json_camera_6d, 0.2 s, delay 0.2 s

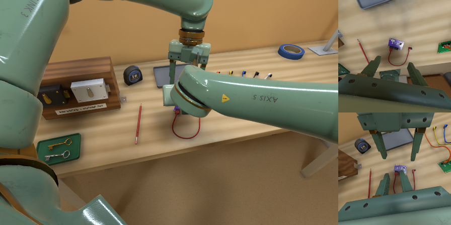R 36 -45 514, -6 -4 100, 100 -6 5, 28. L 51 -91 558, -6 84 54, 97 19 -18, 74. Camera 463, 0 -68 -73
{"right": {"position": [0.036, -0.045, 0.514], "rotation": [-0.055, -0.998, -0.041, 0.997, -0.058, 0.054], "gripper": 0.028}, "left": {"position": [0.051, -0.091, 0.558], "rotation": [0.249, -0.508, 0.825, 0.966, 0.187, -0.177], "gripper": 0.074}}

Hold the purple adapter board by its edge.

{"right": {"position": [0.037, -0.015, 0.549], "rotation": [-0.048, -0.998, -0.041, 0.997, -0.051, 0.061], "gripper": 0.028}, "left": {"position": [0.052, -0.061, 0.592], "rotation": [0.253, -0.505, 0.825, 0.965, 0.190, -0.180], "gripper": 0.074}}
